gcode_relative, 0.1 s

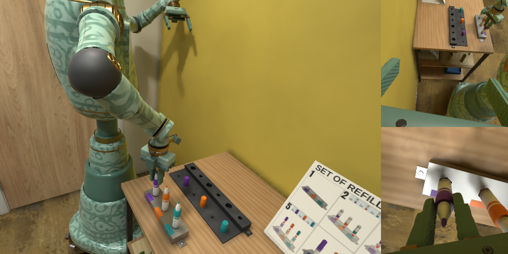R 201 -401 107, 0 0 -100, 74 -67 0, 23. L 361 243 564, 16 -75 -64, -98 -18 -3, 110. Base. Camera 121 -985 636, 26 85 -46, 97 -23 12

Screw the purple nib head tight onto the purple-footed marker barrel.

T1 G91 G1 X0.0 Y0.0 Z0.0 A0.0 B0.0 C0.0 S20.4
